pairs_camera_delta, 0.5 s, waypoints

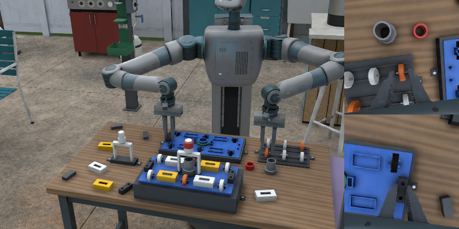R -13 103 1966, 3 90 43, -96 -10 27, 21. L 422 149 1819, 4 90 43, -96 -9 26, 32. Base. Camera 994, -4 -90 -44

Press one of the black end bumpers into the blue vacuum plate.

R: position x=+0 y=+1 z=+1 rotation rx=+0.0 ry=-0.5 rz=-0.5 grip=-21 | L: position x=+0 y=+2 z=+0 rotation rx=-0.1 ry=+0.5 rz=+0.3 | base forward=+0 left=+0 turn_left=+0.0
